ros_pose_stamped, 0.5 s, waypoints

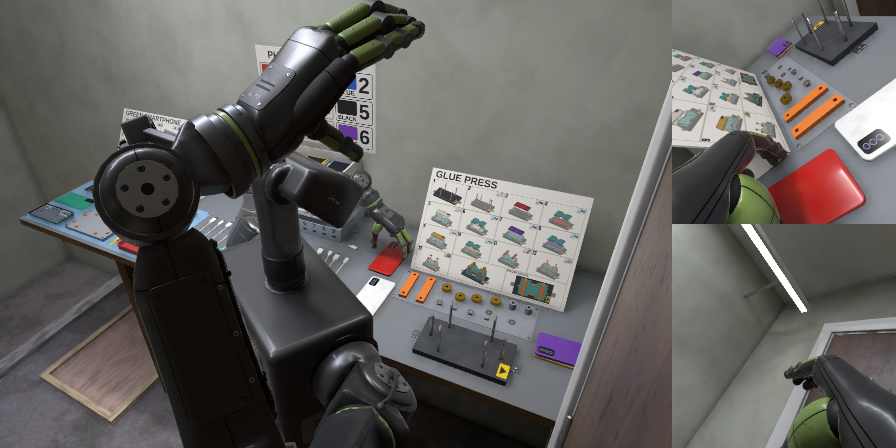R 55 -197 771, 91 15 -39, 39 4 92, 96, tips 15 -12 123, 21 106 124, 4 106 125, -13 107 122, -28 104 102. L 490 392 44, 2 -3 -100, -50 86 -3, 87, tips 15 4 124, 24 -97 125, 6 -98 126, -10 -40 66, -22 -39 59. Base. Camera -182 -570 920, 38 74 -55, 87 -48 -4
right_pose: {position: {x: 0.0552, y: -0.1967, z: 0.7707}, orientation: {x: 0.547, y: 0.630, z: 0.426, w: 0.350}}
right_gripper: {position: 0.0960}
right_thumb: {thumb_x: 0.0149, thumb_y: -0.0120, thumb_z: 0.1231}
right_index: {index_x: 0.0211, index_y: 0.1057, index_z: 0.1242}
right_middle: {middle_x: 0.0039, middle_y: 0.1063, middle_z: 0.1253}
right_ring: {ring_x: -0.0126, ring_y: 0.1067, ring_z: 0.1216}
right_little: {little_x: -0.0281, little_y: 0.1044, little_z: 0.1022}
left_pose: {position: {x: 0.4902, y: 0.3923, z: 0.0441}, orientation: {x: -0.260, y: 0.966, z: -0.016, w: 0.004}}
left_gripper: {position: 0.0866}
left_thumb: {thumb_x: 0.0151, thumb_y: 0.0039, thumb_z: 0.1243}
left_index: {index_x: 0.0236, index_y: -0.0974, index_z: 0.1253}
left_middle: {middle_x: 0.0062, middle_y: -0.0978, middle_z: 0.1256}
left_ring: {ring_x: -0.0097, ring_y: -0.0399, ring_z: 0.0660}
left_little: {little_x: -0.0215, little_y: -0.0394, little_z: 0.0590}
base: {forward: 0.0000, left: 0.0000, turn_left: 0.000}

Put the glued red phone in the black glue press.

right_pose: {position: {x: 0.0548, y: -0.1971, z: 0.7707}, orientation: {x: 0.548, y: 0.630, z: 0.426, w: 0.349}}
left_pose: {position: {x: 0.4872, y: 0.3905, z: 0.0093}, orientation: {x: -0.249, y: 0.968, z: -0.017, w: 0.005}}
left_gripper: {position: 0.0869}
left_index: {index_x: 0.0236, index_y: -0.0973, index_z: 0.1253}
left_middle: {middle_x: 0.0062, middle_y: -0.0981, middle_z: 0.1255}
left_ring: {ring_x: -0.0098, ring_y: -0.0398, ring_z: 0.0660}
left_little: {little_x: -0.0213, little_y: -0.0394, little_z: 0.0584}
base: {forward: -0.0001, left: 0.0000, turn_left: 0.000}
